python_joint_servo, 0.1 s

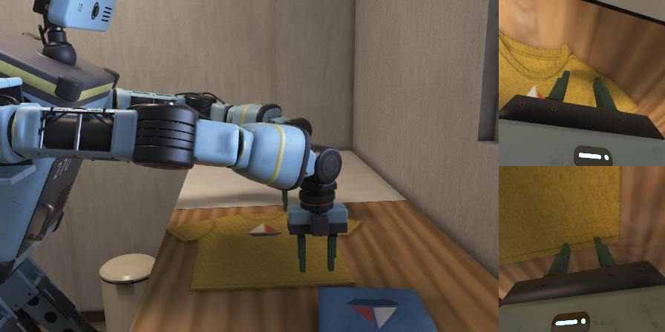R joints 118 21 -111 57 -78 74 -55, 645 -205 837, 0 -1 -100, 100 0 0, 45. L joints 108 19 -90 54 85 -83 -55, 648 176 832, 0 0 -100, 100 0 0, 45. Torso joints 403. Base. Camera 500 -1097 1262, 2 97 -24, 100 -3 -3
right.servo_j([2.059, 0.367, -1.940, 1.003, -1.363, 1.283, -0.968])
right.gripper.move(0.045)
left.servo_j([1.887, 0.326, -1.579, 0.943, 1.489, -1.441, -0.951])
left.gripper.move(0.045)
torso.move(0.403)
base.move(0.000, 0.000, 0.000)

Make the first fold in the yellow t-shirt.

right.servo_j([2.045, 0.355, -1.940, 0.978, -1.363, 1.278, -0.979])
left.servo_j([1.891, 0.316, -1.615, 0.928, 1.506, -1.417, -0.948])
